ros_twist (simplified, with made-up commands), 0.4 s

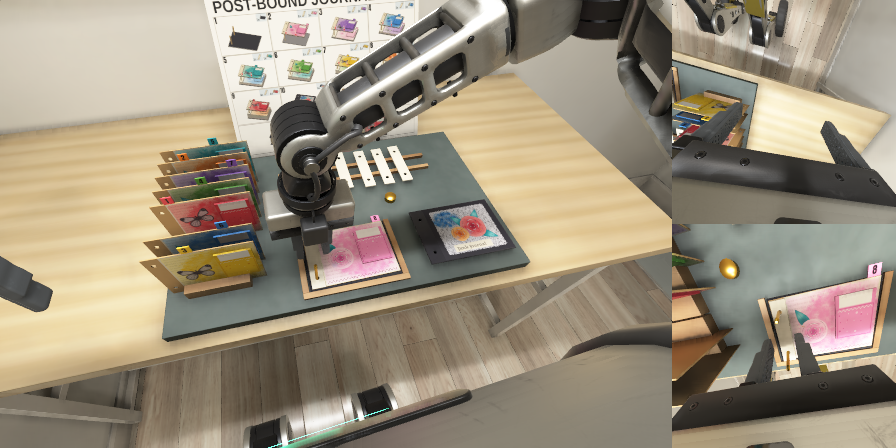R 358 -49 845, 0 2 -100, -3 -100 -2, 30. L 280 270 1000, 0 0 -100, 0 100 0, 110. Base. Head -15 54. Camera 110 -19 1252, 56 -15 -81, -26 -96 0

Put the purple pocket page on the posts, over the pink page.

right_twist: {linear: {x: 0.060, y: 0.006, z: 0.073}, angular: {x: 0.72, y: -0.18, z: 0.95}}
right_gripper: {position: 0.020}
left_twist: {linear: {x: 0.000, y: 0.000, z: 0.000}, angular: {x: 0.00, y: 0.00, z: 0.00}}
left_gripper: {position: 0.110}
cmd_vel: {linear: {x: 0.000, y: 0.000}, angular: {z: 0.000}}
head: {pan: 0.00, tilt: 0.00}
